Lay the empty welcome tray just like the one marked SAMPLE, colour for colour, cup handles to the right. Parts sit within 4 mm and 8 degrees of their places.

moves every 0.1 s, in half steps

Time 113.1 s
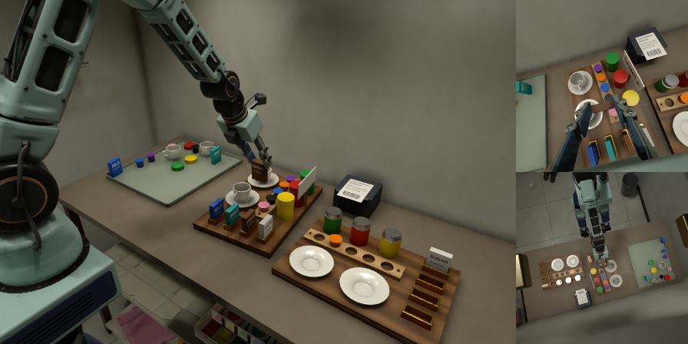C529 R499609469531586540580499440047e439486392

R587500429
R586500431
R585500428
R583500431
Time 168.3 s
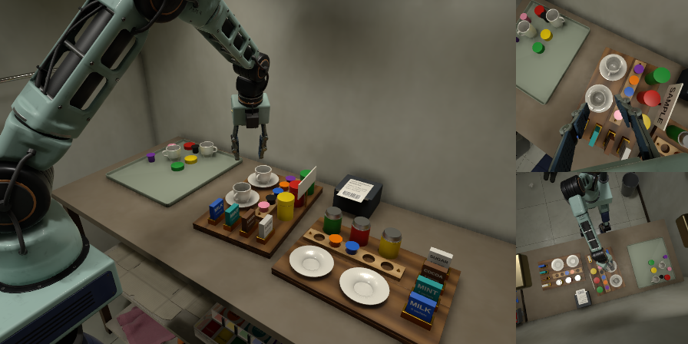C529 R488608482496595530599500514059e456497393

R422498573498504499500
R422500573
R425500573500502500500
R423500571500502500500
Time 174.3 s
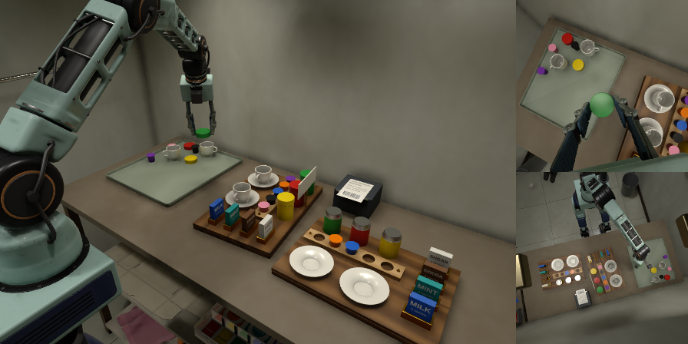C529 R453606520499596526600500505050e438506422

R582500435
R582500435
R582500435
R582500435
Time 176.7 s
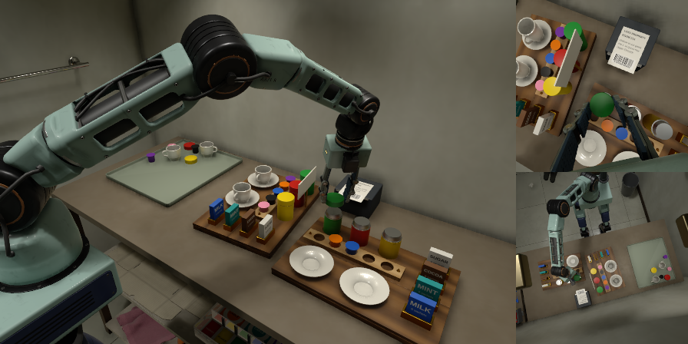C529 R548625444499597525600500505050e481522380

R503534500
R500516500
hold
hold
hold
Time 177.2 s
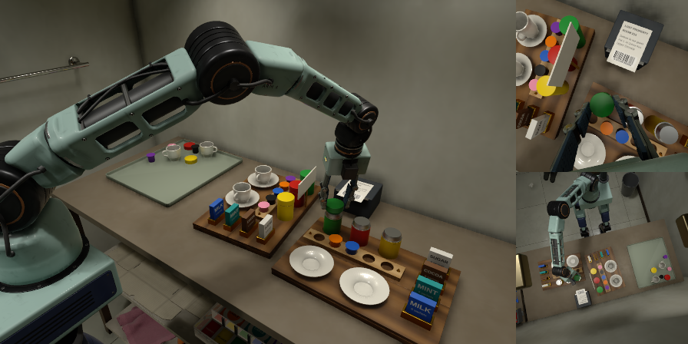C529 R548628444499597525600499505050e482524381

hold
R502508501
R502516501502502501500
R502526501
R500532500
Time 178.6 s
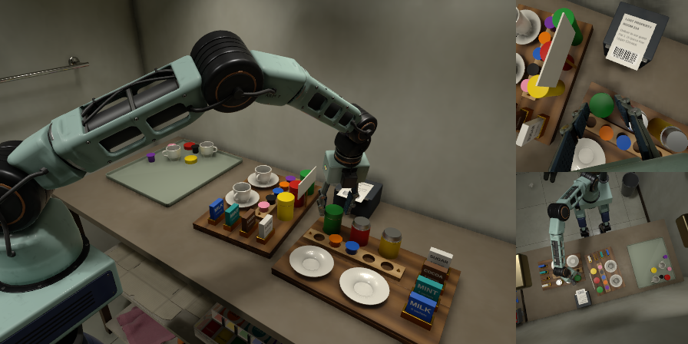C529 R548634444499597525600500504058e483527381

hold
hold
R500498500
R500490500
R500474500
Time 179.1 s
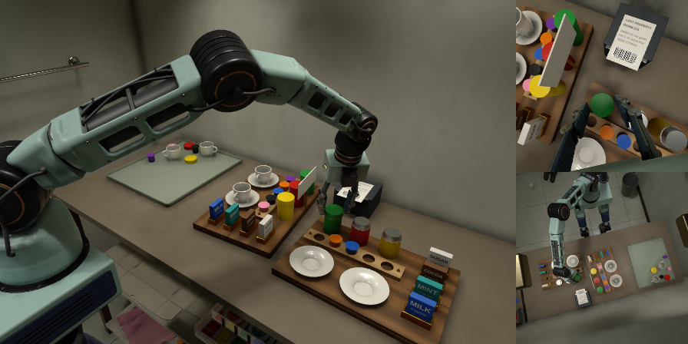C529 R548633444499597525600500505058e483527381

R499458502
R491436508
R479422519501498498500
R462420536503496500500
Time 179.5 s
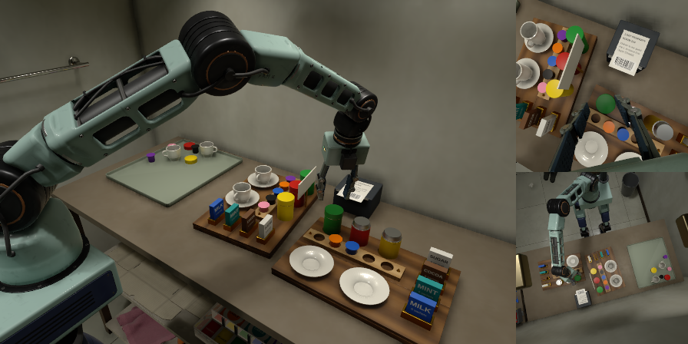C529 R546620446499597526600499505058e479519381

R449430549504496501500
R436448562504494501500e474464507
R428464568506494502500e475470511
R426480571506494502500e476476519
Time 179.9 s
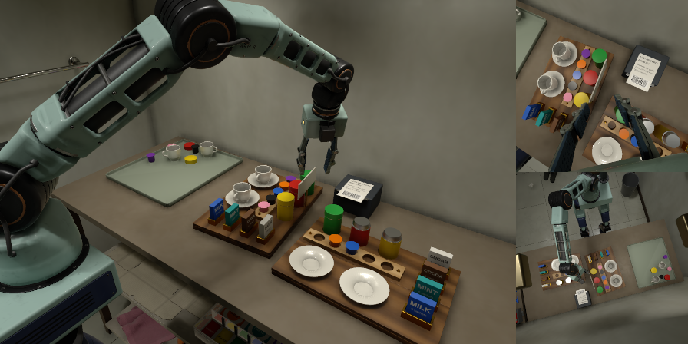C529 R533608459498596530600499509058e473511382

R424488577507492501500
R422494576507492501500
R423498574506494502500
R425500575506494502500
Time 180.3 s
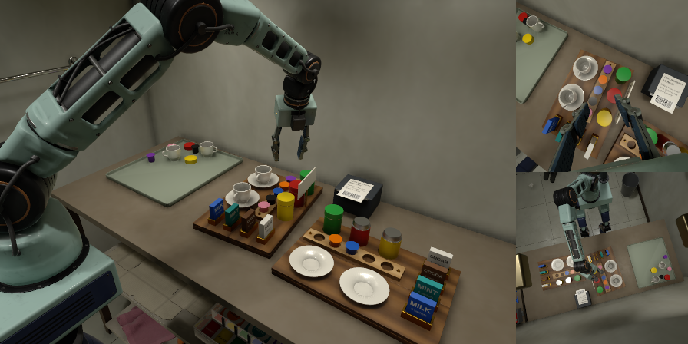C529 R517606475496594534599499514058e468507388

R425500575507494501500
R423500574507494501500
R423500574507492501500
R423500574507492501500
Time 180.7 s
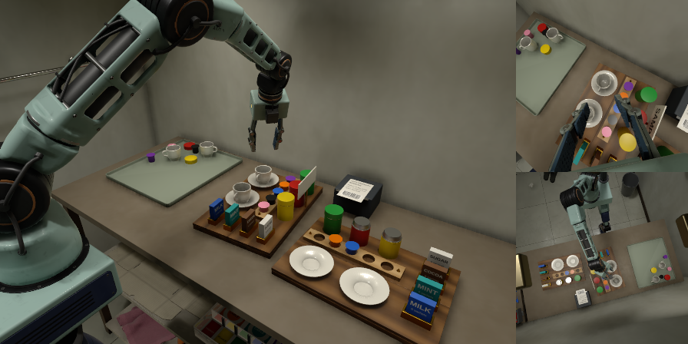C529 R500606492494592538598499519058e464506395

R423500574507494504500
R423500574507494504500
R422500576506494502500
R425500575507494501500
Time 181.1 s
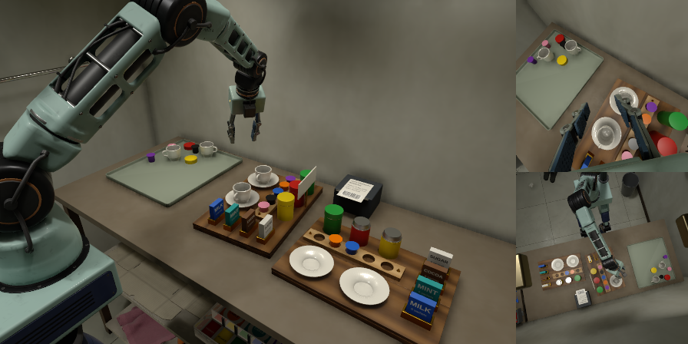C529 R483606509490590542597500524058e460507404

R424498577507494501500
R423500574509492502500
R422500576509492502500
R423500574506494502500
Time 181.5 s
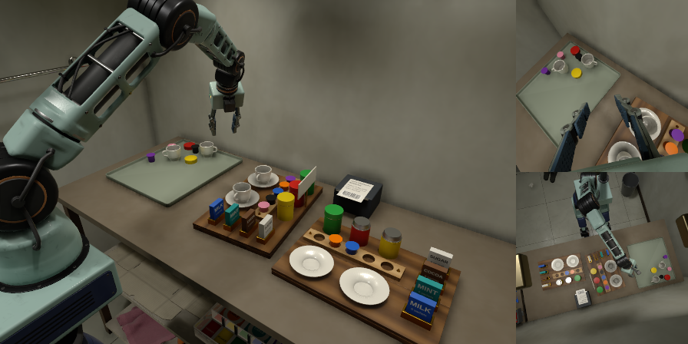C529 R467606525487588546596499529058e455511414

R422500576506494502500
R424502577509494502500
R425506575509494502500
R426516574506494502500
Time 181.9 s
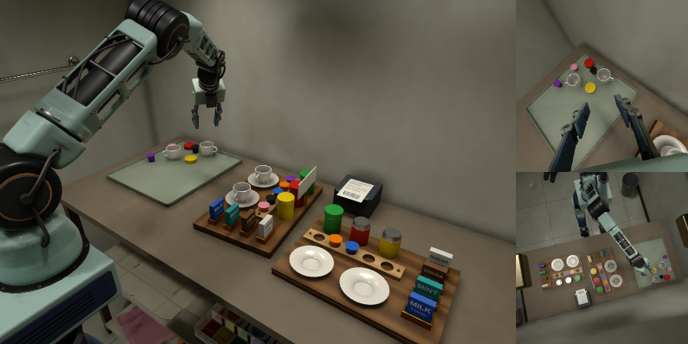C529 R450607542483585549594499533058e449517425

R427528572506494502500
R434546565506494502500
R443562557507496501500
R455580546507496501500
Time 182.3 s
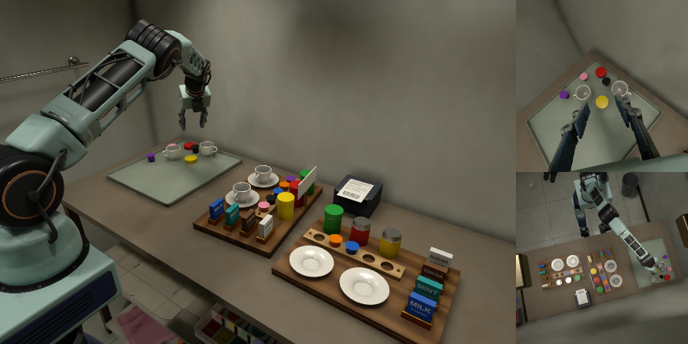C529 R435616556480583551593500537058e442530437

R466590535
R482586522
R491576511502500501500
R496556505
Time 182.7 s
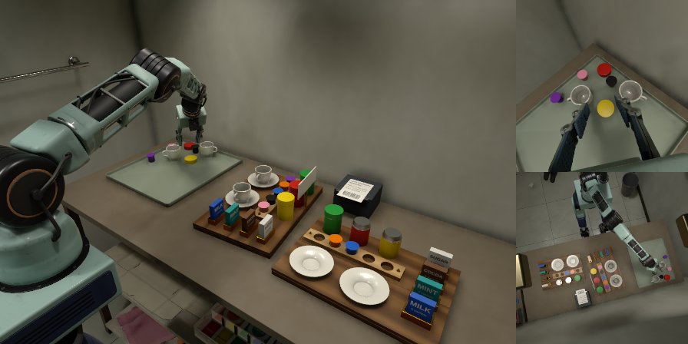C529 R430635561479582552592499539058e439544443

R499538502
R500516500503500500500
hold
hold
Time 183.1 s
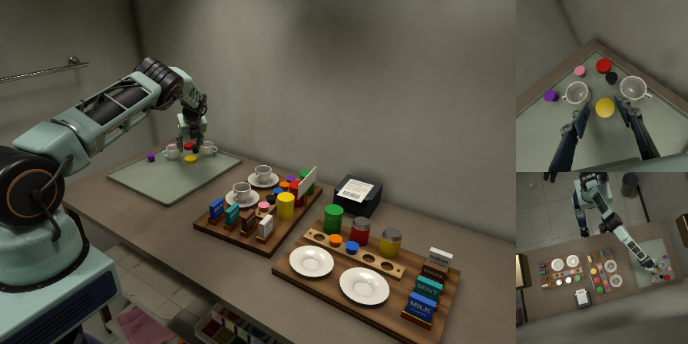C529 R430640561478582553592499539058e440548443

hold
hold
R500510500
R502520501
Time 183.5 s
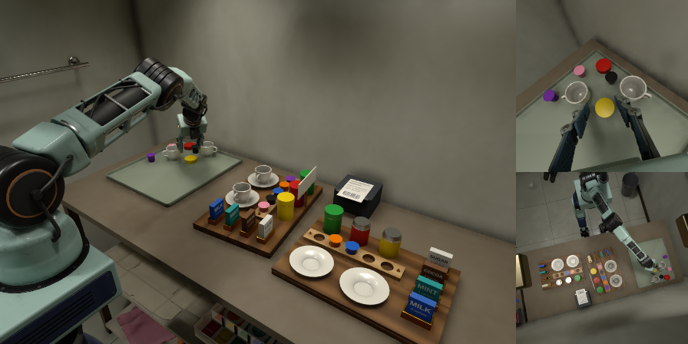C529 R430641561478582553592499539058e440548444

R500532503
R499538502
R498540499
R502532501
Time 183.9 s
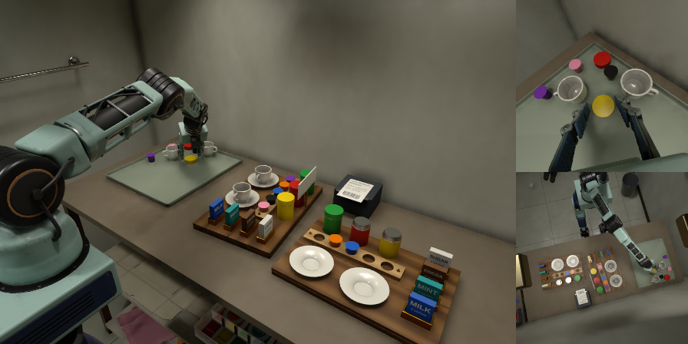C529 R430649562478582553592499539058e439554445

R502522501
R500514500
R500506500
R500504500
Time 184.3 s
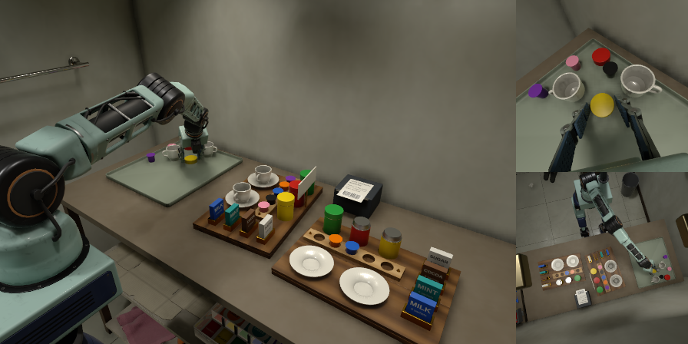C529 R430652562478582553592499539058e439557445

hold
hold
R501498498500500500485
hold
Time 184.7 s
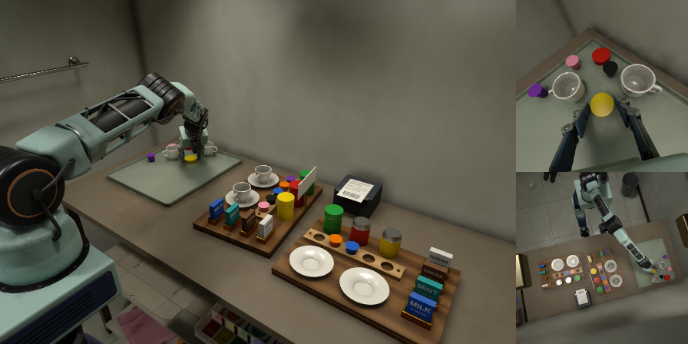C529 R430652562478582553592499539051e439557445

hold
hold
hold
hold
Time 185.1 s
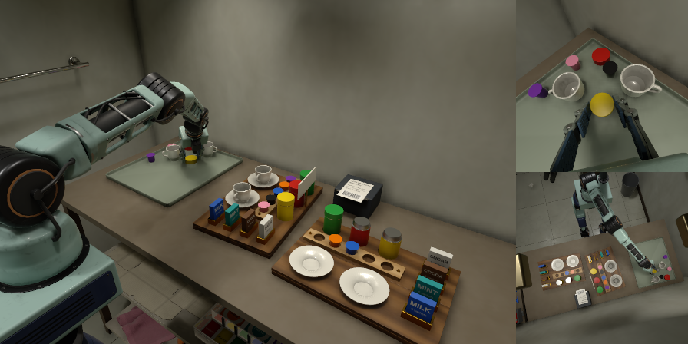C529 R430652562478582553592499539050e439557445

R500490500500500500504
R500474500
R501450498
R504432495
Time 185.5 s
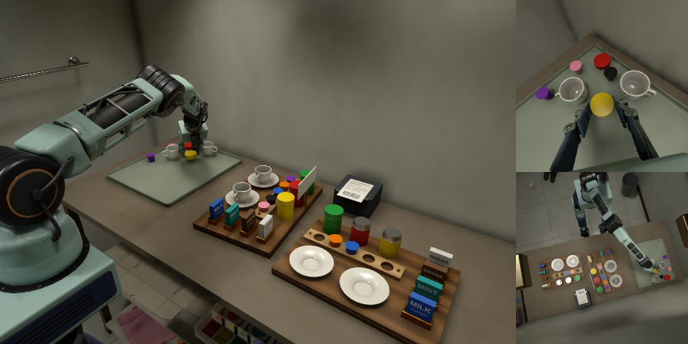C529 R430644562479582554592499539050e440552444

R508410491499502502500
R513400485499504502500
R522398477498506499500
R532404467498506499500
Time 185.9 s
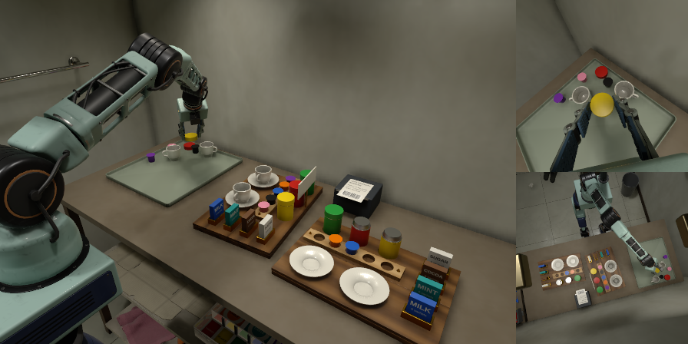C529 R434623558481582554594499535050e441535439

R543414457499508502500
R555424449499512502500
R562444440499514502500e528432440
R569460432498516499500e530440439
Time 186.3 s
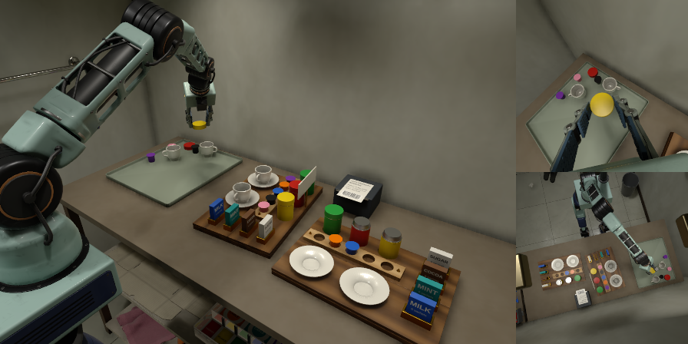C529 R446608546486582556597499526050e446518428

R577478429500518500500e527448439
R577490429499518502500e523458444
R579498426497518500500e522464445
R578500424498518499500
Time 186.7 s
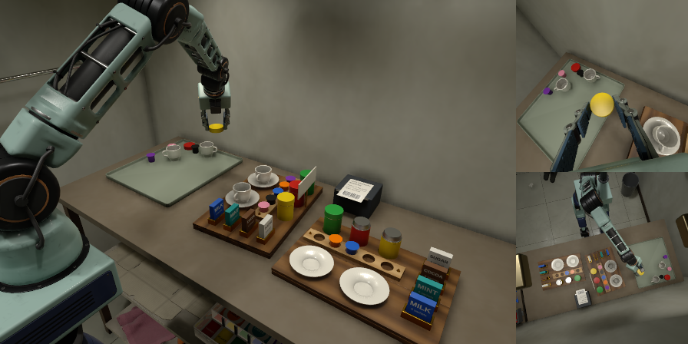C529 R463606529493582557599499512050e452508414

R577500426500518500500
R578500427500518500500
R579500426497518500500
R579502426497520500500
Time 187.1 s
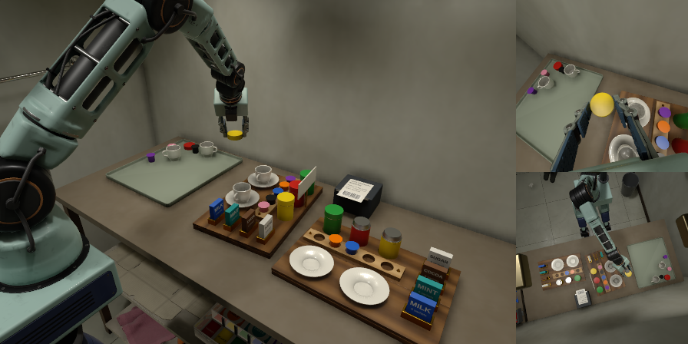C529 R480606513501582557600500499050e456502403

R579502426500520500500
R579500426500518500500
R579500426498518499500
R579500426498518499500
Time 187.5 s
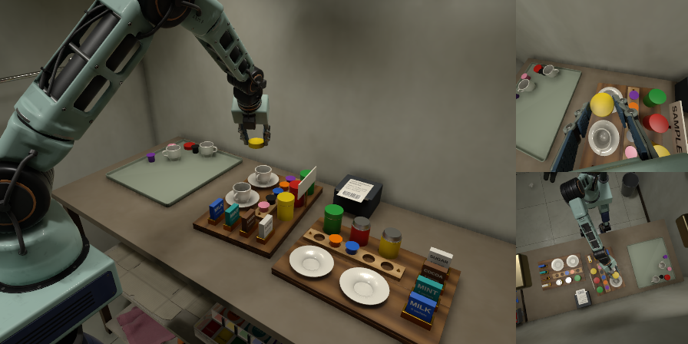C529 R497606497510582557599499484050e459499392

R577500426500518500500
R578500427500520500500
R579500426499520502500
R578500424499518502500
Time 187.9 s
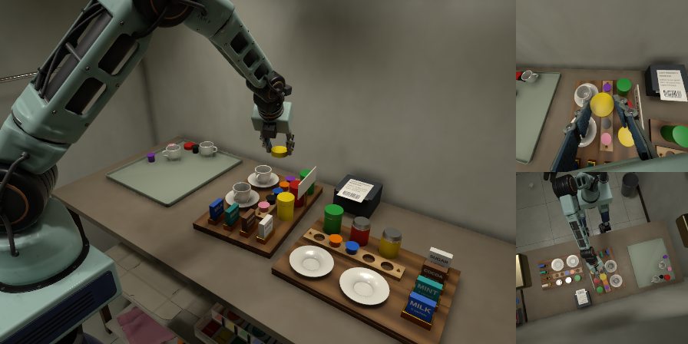C529 R514606480517582555596500470050e461498383

R578500424500518500500
R579502426498520499500
R577502429498518499500
R578500427498518499500
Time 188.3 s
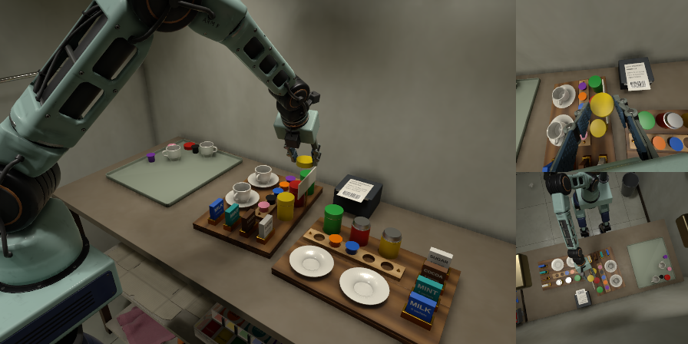C529 R531606464524582551591500458050e464498375

R581498424500520500500
R579498426500520500500
R578500427501518498500
R577502426501518498500
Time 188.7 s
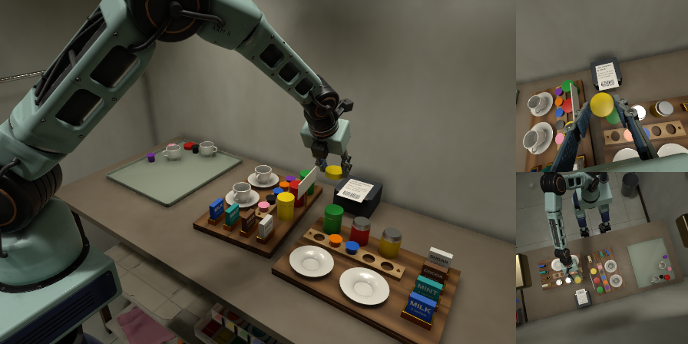C529 R548606447532582548584500445050e467500369

R579504426498520499500
R578506427498520499500
R575516427500518500500
R575526427501518498500
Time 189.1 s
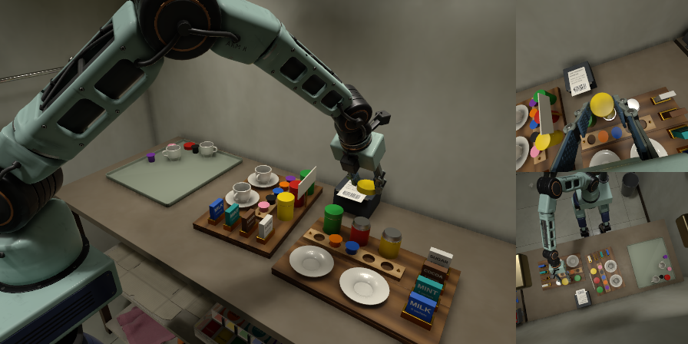C529 R565608431538582543575500434050e471505364

R570544434498518499500
R561560444498516499500
R545570462501510498500
R525568476501506498500
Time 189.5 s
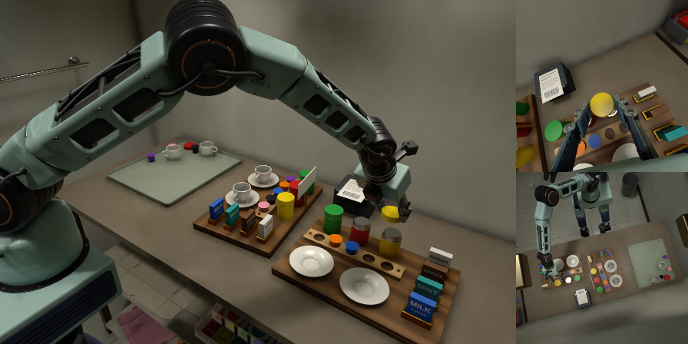C529 R577622420542582539569500427050e479515362

R512554489
R504534498
R500518500
hold
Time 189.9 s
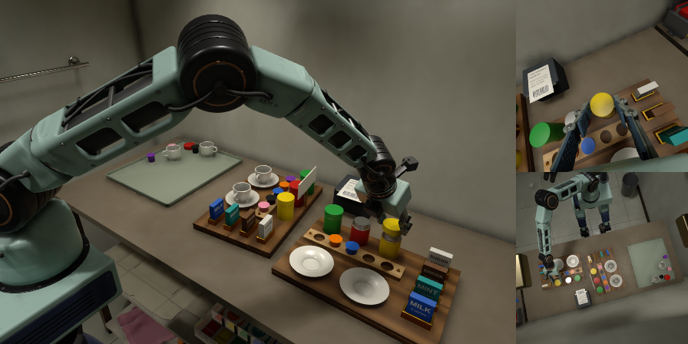C529 R578628419542582539568499427050e482520361

R498500499
hold
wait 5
R503506500
R504516501
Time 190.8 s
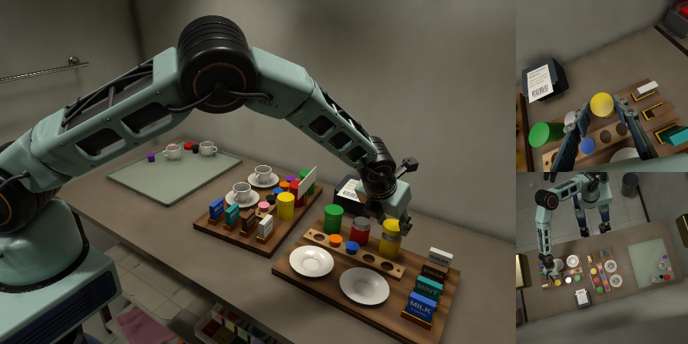C529 R578629419542582539568499427050e482521361

R504528501
R503532500
R500526500
R498524499
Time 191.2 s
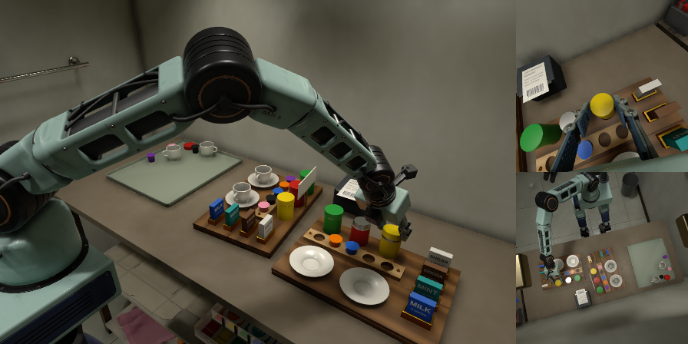C529 R578633419543581539568499427050e484524361

R498522499
hold
hold
R499508502
R499504502497500503510
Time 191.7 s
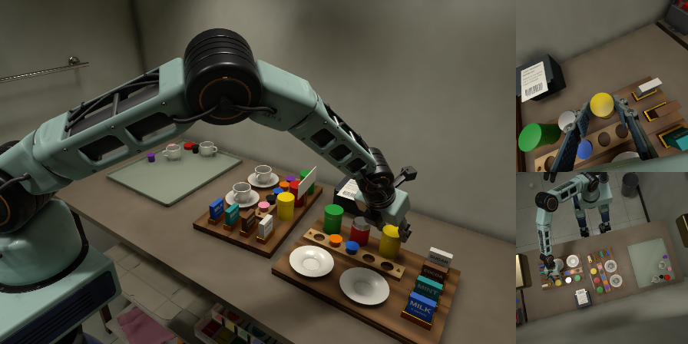C529 R578634419543581539568499427050e484524361

R499502502499500502508
hold
hold
hold
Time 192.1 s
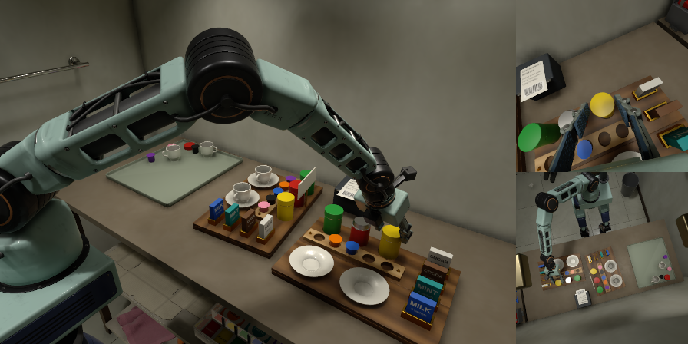C529 R578634419543582539568499427058e484524361

R500494500
R500490500
R500484500
R500478500
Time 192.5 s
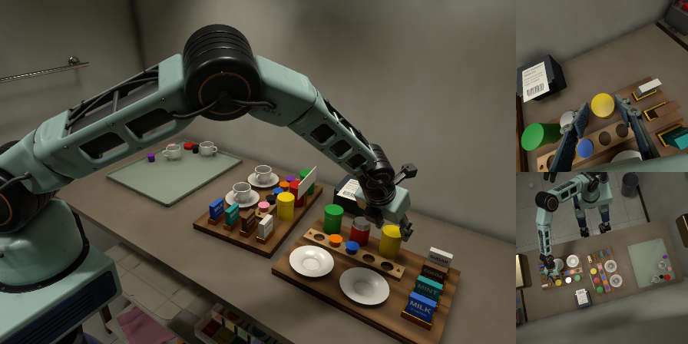C529 R578632419543582539568499427058e483523361

R500462500
R500448500
R500434500
R500424500
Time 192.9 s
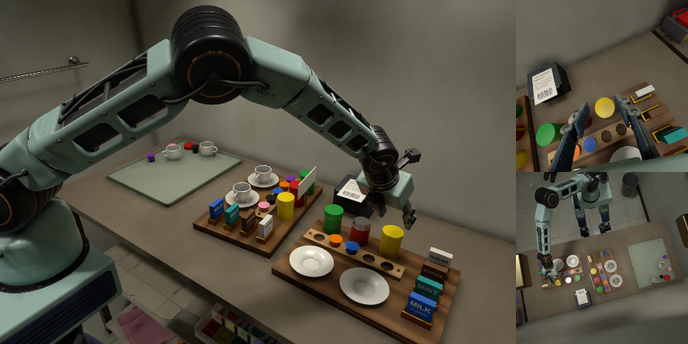C529 R578622419543582539568499427058e480517362

R500422500
R500428500
R499442502
R499456502
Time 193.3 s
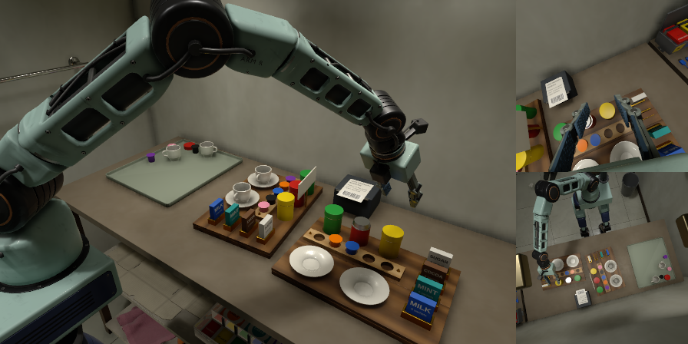C529 R578606419543582538568499427058e475509362

R500476500
hold
hold
hold
hold
